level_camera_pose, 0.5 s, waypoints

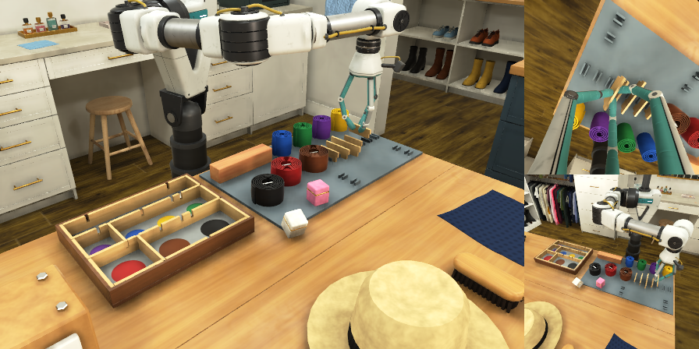R 263 477 1108, 0 100 0, -74 0 -67, 9, tips 0 -2 198, 12 10 201, -12 10 200. Base. Camera 543, 0 49 87, 100 1 0
R566619527500600500426500433009t500500500i500500500m500500500 B500500500

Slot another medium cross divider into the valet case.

R543612509497600498426497433014t500518492i495481495m504481496
